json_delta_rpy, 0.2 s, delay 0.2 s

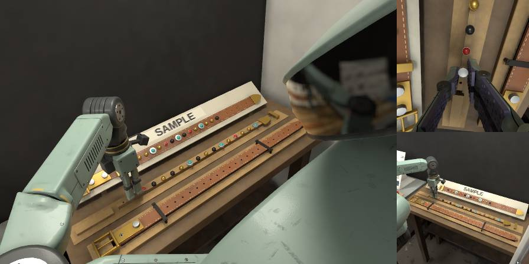R 662 97 34, 0 0 -100, -99 -15 0, 15. Base. Camera 139 205 576, 67 -44 -60, -60 -80 -8

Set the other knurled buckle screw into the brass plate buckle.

{"arm": {"position": {"x": -9.5, "y": 6.4, "z": 11.2}, "rotation": {"roll": 0.0, "pitch": -0.1, "yaw": 20.9}, "grip": 0.00}}
